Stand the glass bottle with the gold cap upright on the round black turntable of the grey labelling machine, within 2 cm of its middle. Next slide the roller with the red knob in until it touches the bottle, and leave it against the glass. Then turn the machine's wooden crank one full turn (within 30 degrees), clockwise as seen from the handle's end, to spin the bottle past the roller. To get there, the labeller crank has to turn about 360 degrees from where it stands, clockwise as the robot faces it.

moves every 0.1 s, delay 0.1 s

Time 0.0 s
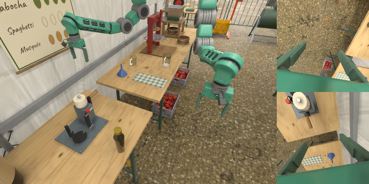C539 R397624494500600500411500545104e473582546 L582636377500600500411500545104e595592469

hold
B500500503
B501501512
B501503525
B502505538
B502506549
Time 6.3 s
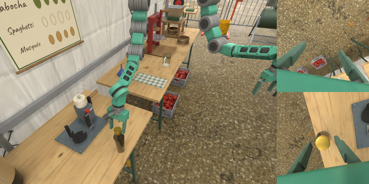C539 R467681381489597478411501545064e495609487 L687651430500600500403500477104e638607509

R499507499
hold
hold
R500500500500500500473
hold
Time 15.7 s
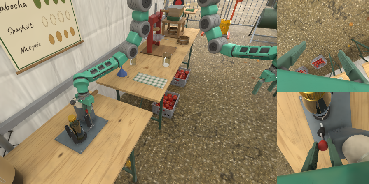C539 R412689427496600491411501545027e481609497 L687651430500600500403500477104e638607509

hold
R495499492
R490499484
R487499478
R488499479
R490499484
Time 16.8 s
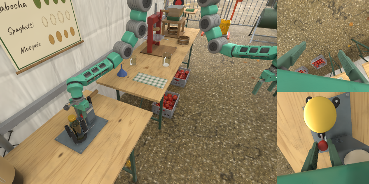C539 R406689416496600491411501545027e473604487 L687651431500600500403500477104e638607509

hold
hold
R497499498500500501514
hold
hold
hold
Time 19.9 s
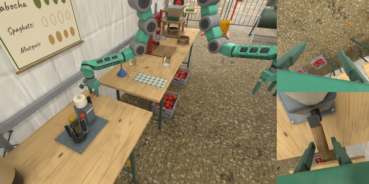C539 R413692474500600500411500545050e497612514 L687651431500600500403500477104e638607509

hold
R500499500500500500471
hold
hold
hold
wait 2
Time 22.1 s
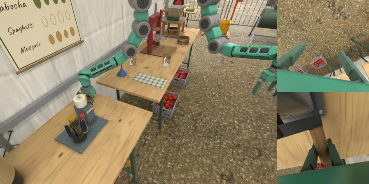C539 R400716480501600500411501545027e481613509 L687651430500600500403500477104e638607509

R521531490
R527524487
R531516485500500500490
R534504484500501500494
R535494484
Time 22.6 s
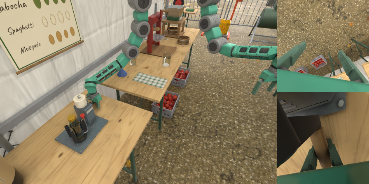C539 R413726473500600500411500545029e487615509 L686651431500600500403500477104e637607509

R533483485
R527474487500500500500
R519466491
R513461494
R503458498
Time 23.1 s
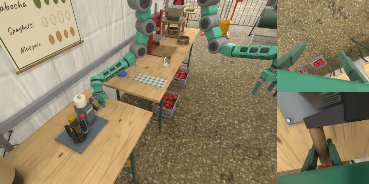C539 R425715467501600499411501545027e497615514 L687651430500600500403500477104e638607509

R495457502e508492505 Le500501500
R487458506
R479463510501500501490
R473471513
R467477515501500502490
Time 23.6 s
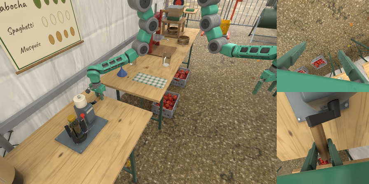C539 R422695469502600499411502545029e500612515 L688650430500600500403500477104e638608509

R468486515501500503490
R475496512501499502490
R484500508501499502490
R489500505501499502490
hold
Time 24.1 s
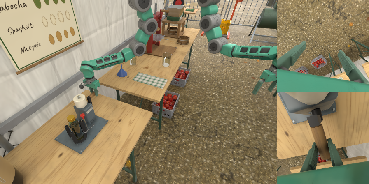C539 R413691474502600500411502545029e496611514 L687651430500600500403500477104e638608509

R496501502500500502500
hold
hold
R497501502501500502517
hold
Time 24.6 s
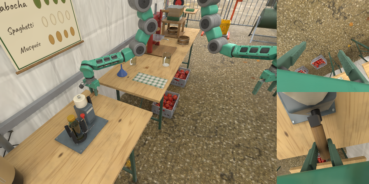C539 R412691474500600499411501545034e496611514 L687651430500600500403500477104e638608509

hold
R500501500
R500498500500500500521
R500484501
R502469503
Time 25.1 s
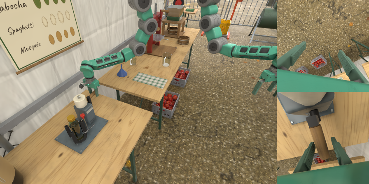C539 R412689474500600500411500545058e497611514 L687651430500600500403500477104e638608509

R504461508
R507461513
R507468515
R506476513
R504487508
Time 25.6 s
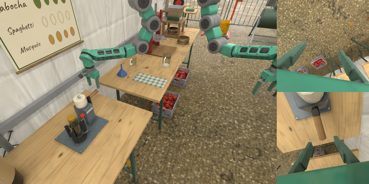C539 R415671480499600500411500545067e502609517 L687651431500600500403500477104e638608509

hold
hold
hold
hold
hold
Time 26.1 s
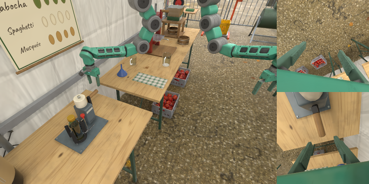C539 R415670481500600500411500545067e503608517 L687651431500600500403500477104e638608509

hold
hold
hold
hold
hold
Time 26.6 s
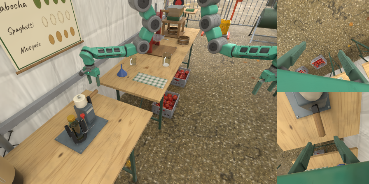C539 R415670481500600500411500545067e503608517 L687651430500600500403500477104e638608509

done
